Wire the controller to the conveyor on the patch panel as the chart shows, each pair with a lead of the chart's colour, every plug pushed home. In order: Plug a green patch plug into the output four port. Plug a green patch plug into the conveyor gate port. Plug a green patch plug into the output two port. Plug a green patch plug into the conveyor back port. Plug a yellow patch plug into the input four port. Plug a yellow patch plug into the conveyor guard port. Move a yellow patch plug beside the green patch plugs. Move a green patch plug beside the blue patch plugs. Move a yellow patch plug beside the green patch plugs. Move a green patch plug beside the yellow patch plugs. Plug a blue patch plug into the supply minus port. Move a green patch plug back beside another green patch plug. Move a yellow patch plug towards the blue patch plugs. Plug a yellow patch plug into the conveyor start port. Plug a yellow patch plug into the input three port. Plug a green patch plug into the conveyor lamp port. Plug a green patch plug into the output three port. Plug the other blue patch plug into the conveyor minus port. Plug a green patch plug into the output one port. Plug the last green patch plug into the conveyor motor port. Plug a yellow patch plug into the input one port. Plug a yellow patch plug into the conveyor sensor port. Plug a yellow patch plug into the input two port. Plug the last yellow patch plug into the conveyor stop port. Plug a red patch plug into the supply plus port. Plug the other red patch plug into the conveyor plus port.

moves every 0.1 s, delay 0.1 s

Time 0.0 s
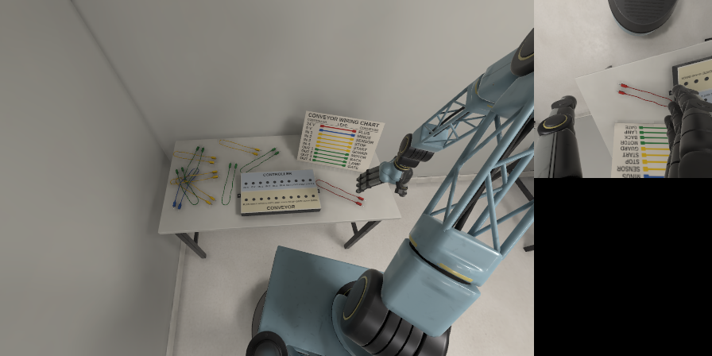C558 R628715371500600500403500524153t500408676i530590678m500590678r470590678e611540328 E514558

hold
B500500502
B500500507
B500500515
B500500523
B500500530
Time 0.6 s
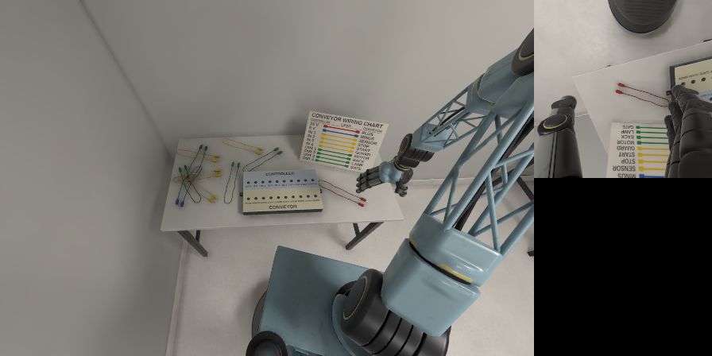C558 R628715371500600500403500524153t500408676i530590678m500590678r470590678e611540328 E514558

R499500500 B500500537
B500500544
R499500501 B500500551
B500500557
R499500500 B500500562
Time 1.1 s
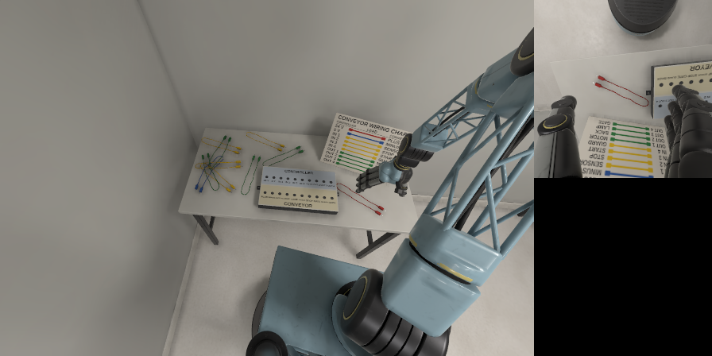C558 R628715372500600500403500524153t500408676i530590678m500590678r470590678e611540328 E514558

B500500567
R499499500 B500500572
B500500575
B500500578
B500500580
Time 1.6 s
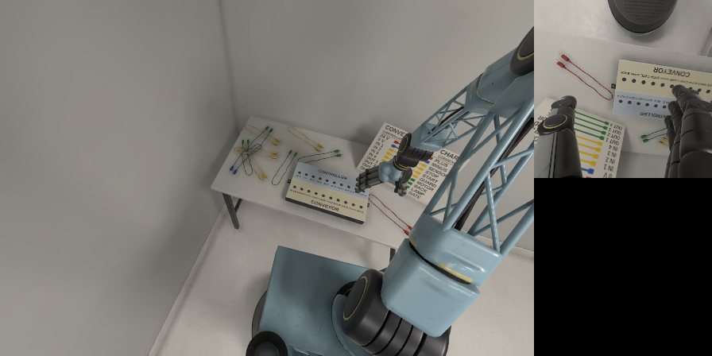C558 R628715372500600500403500524153t500408676i530590678m500590678r470590678e611540328 E514558

B500500582
B500500583
B500500583
B500500582
B500500581
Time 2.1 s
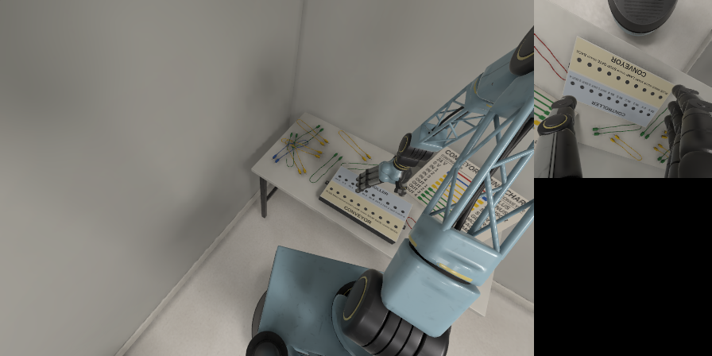C558 R628715372500600500403500524153t500408676i530590678m500590678r470590678e611540328 E514558

B500500579
B500500576
B500500572
B500500568
B500500564
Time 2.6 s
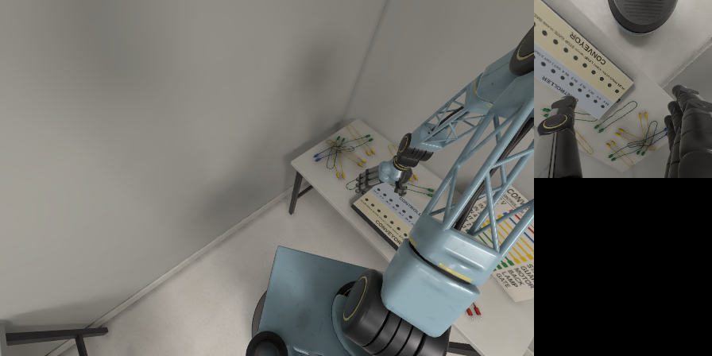C558 R628715372500600500403500524153t500408676i530590678m500590678r470590678e611540328 E514558

B500500559
B500500553
R501500499 B500500546
B500500539
B500500532
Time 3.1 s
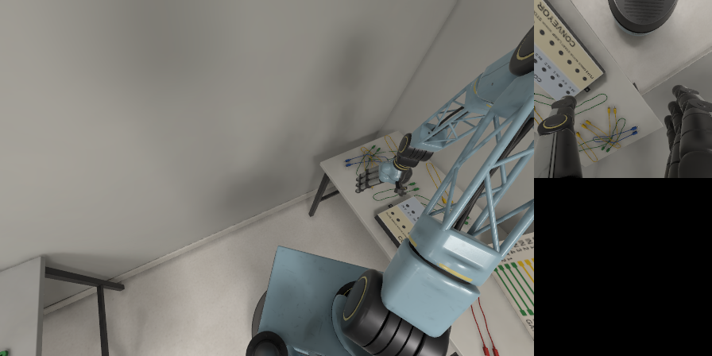C558 R628715371500600500403500524153t500408676i530590678m500590678r470590678e611540328 E514558

B500500525
B500500518
R502500499 B500500510
B502500504
R501500500 B510500500
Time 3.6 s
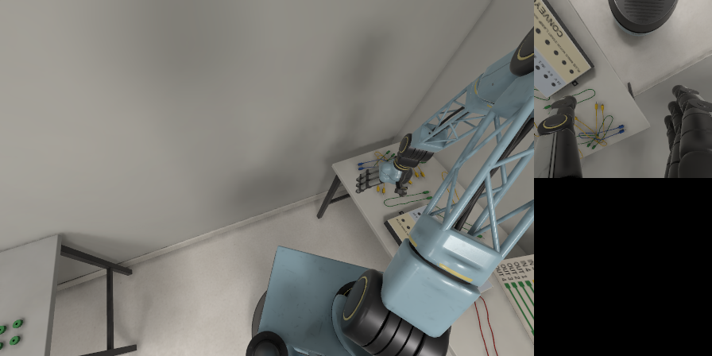C558 R628715371500600500403500524153t500408676i530590678m500590678r470590678e611540328 E514558

B522500499
B535500499
B546500500
B555500500
B561500500
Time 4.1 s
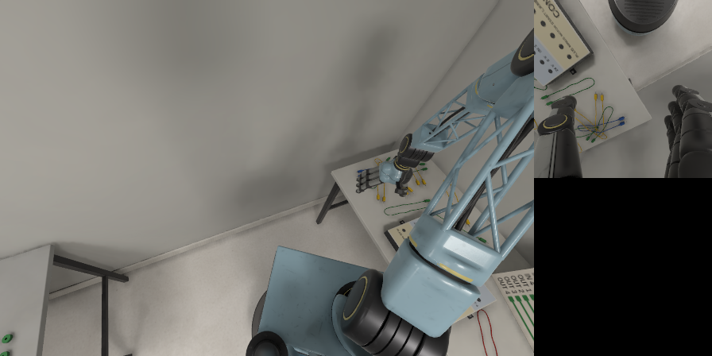C558 R628715372500600501403500524153t500408676i530590678m500590678r470590678e611540328 E514558

B566500500
B568500500
B567500500
B563500500
B557500500
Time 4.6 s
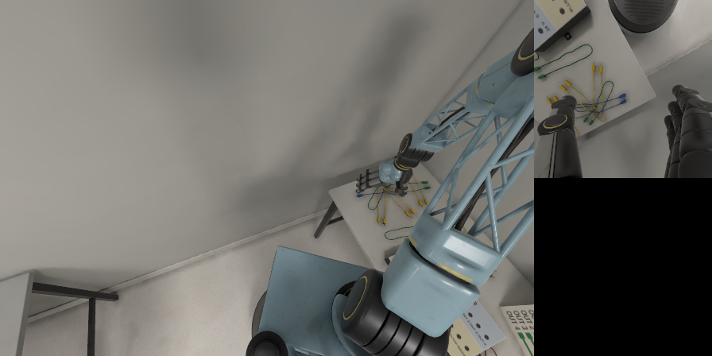C558 R628715371500600500403500524153t500408676i530590678m500590678r470590678e611540327 E514558

B548500500
B538500500
B527500500
B514500500
B504500497
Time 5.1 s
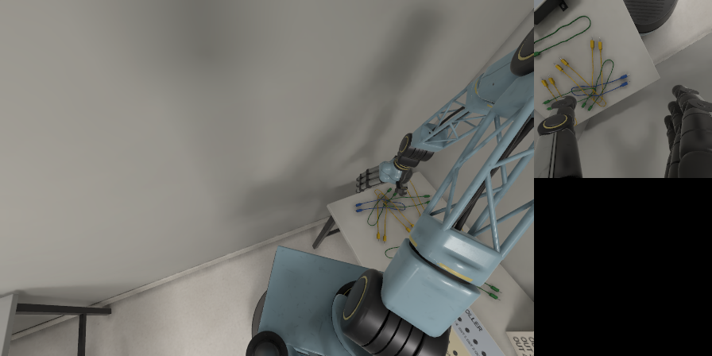C558 R628715371500600500403500524153t500408676i530590678m500590678r470590678e611540327 E514558

B499500489
B499500479
R501501500 B500500468
B500500459
R501500499 B499500450
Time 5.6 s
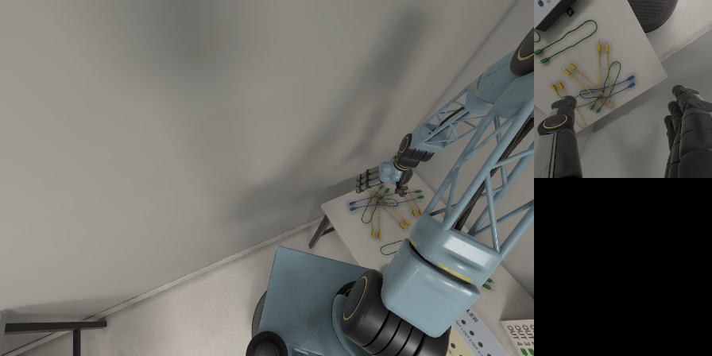C558 R628715371500600500403500524153t500408676i530590678m500590678r470590678e611540328 E514558

R501499498 B499500442
B500500435
R501500500 B500500430
B500500426
B500500422
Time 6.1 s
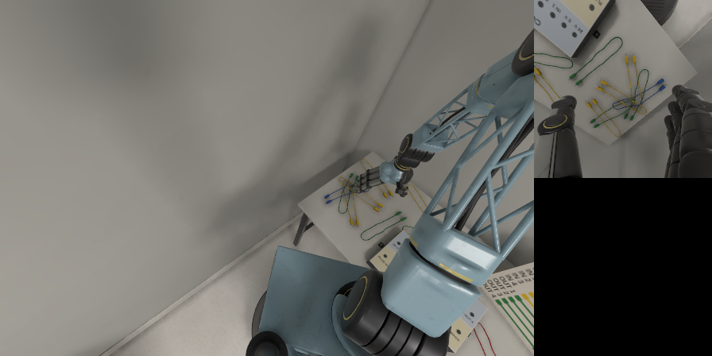C558 R629715371500600500403500524153t500408676i530590678m500590678r470590678e611540327 E514558

B500500421
R501500500 B500500421
B500500422
B500500425
B500500429
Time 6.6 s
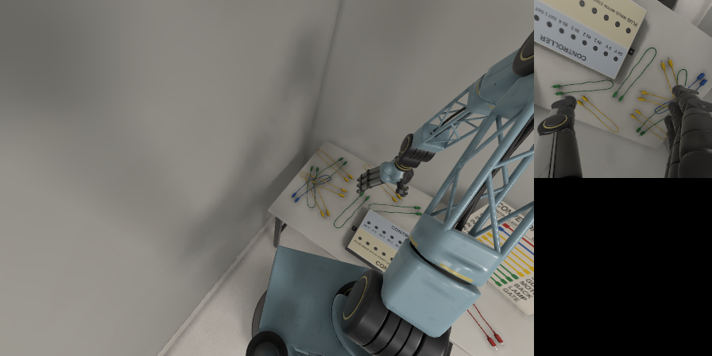C558 R629715371500600500403500524153t500408676i530590678m500590678r470590678e611540327 E514558

R499500500 B500500435
B500500441
B500500449
B500500457
R499500501 B500500467
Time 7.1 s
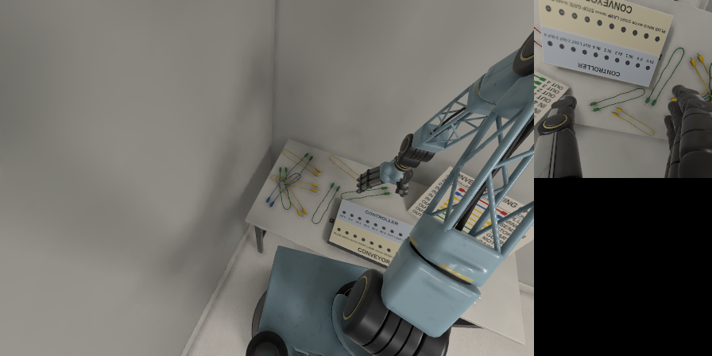C558 R629715371500600500403500524153t500408676i530590678m500590678r470590678e611540327 E514558

B500500477
B500500488
R498499500
hold
R499500500
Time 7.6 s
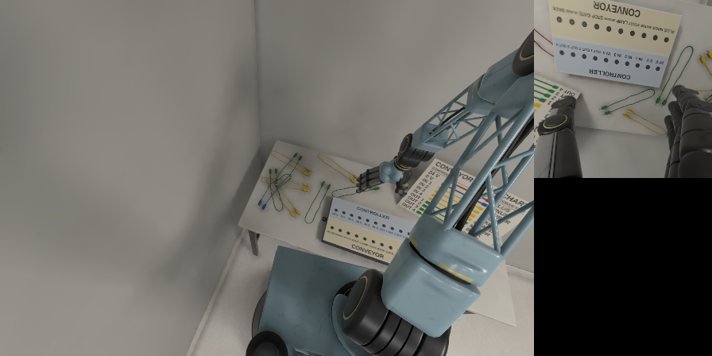C558 R628715371500600500403500524153t500408676i530590678m500590678r470590678e611539328 E514558

hold
hold
hold
hold
E492500
E470500
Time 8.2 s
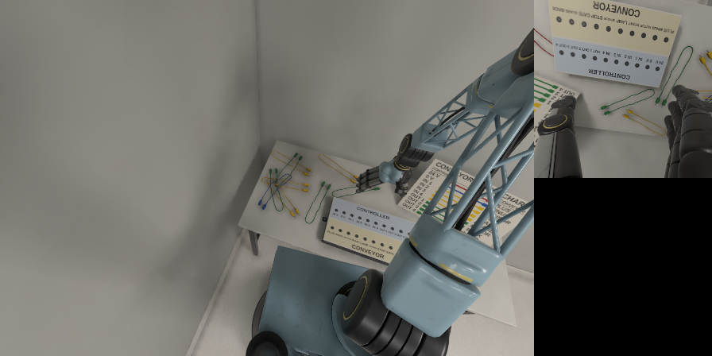C558 R628715372500600500403500523153t500408676i530590678m500590678r470590678e611540328 E514558

E437500
E403499
E377499
E365499
E369499
